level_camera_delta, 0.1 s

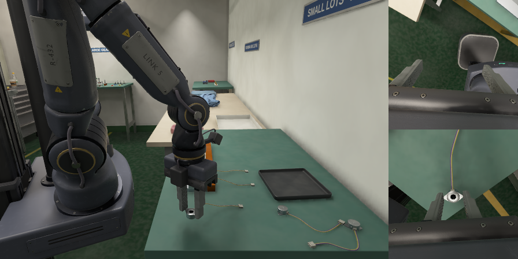R -15 322 447, 0 100 0, 78 0 -62, 35. L -256 75 1059, 0 100 0, 39 0 -92, 110. Base. Camera 1259, -1 29 96, 100 2 0

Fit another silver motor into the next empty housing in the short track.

R511463532500514500498 L500500500500500500500 B500500500
